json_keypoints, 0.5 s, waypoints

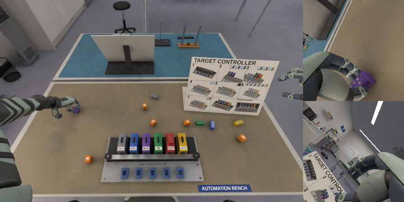R 421 -421 1181, 61 22 -76, 72 26 65, 37, tips 13 14 105, 20 64 106, 5 64 105, -8 34 55. L 565 437 841, 1 0 -100, -88 47 -1, 16, tips 13 -24 105, 20 -53 105, 5 -53 105, -8 -34 55. Base. Head 0 53. Camera 128 0 1493, 61 0 -80, 0 -100 0
{"right": {"points": [348.2, -447.1, 1272.7, 400.8, -428.3, 1162.7, 441.9, -413.5, 1199.8], "thumb": [12.7, 14.2, 104.8], "index": [19.5, 64.3, 105.5], "middle": [4.8, 63.9, 105.4], "ring": [-8.3, 34.0, 55.2]}, "left": {"points": [563.4, 436.7, 961.2, 549.1, 445.9, 841.0, 581.1, 428.7, 841.4], "thumb": [12.7, -24.1, 104.5], "index": [20.2, -52.9, 105.3], "middle": [5.5, -53.2, 105.3], "ring": [-8.2, -34.0, 54.9]}, "base": [0.0, 0.0, 0.000], "head": [-0.002, 0.918]}

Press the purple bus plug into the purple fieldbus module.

{"right": {"points": [348.2, -447.1, 1272.8, 400.7, -428.2, 1162.7, 441.8, -413.4, 1199.8], "thumb": [12.9, 14.9, 104.0], "middle": [4.8, 64.1, 105.5], "ring": [-8.3, 34.0, 55.3]}, "left": {"points": [559.0, 427.7, 1005.4, 551.7, 433.1, 885.3, 569.6, 423.1, 885.5], "thumb": [14.7, -41.8, 99.1], "index": [19.2, -44.9, 102.3], "middle": [4.5, -45.2, 101.3], "ring": [-8.2, -34.0, 51.1]}, "base": [0.0, -0.1, 0.000]}
